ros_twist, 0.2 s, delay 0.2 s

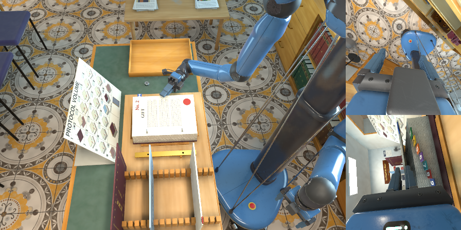R 404 -428 108, 89 45 -8, -4 -10 -99, 15. L 269 281 167, 0 0 -100, 0 -100 0, 94. Base. Camera 743 282 1105, -27 -49 -83, -88 48 1

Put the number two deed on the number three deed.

right_twist: {linear: {x: -0.028, y: -0.054, z: 0.001}, angular: {x: 0.00, y: 0.00, z: 0.00}}
right_gripper: {position: 0.015}
left_twist: {linear: {x: 0.000, y: 0.000, z: 0.000}, angular: {x: 0.00, y: 0.00, z: 0.00}}
left_gripper: {position: 0.094}
cmd_vel: {linear: {x: 0.000, y: 0.000}, angular: {z: 0.00}}
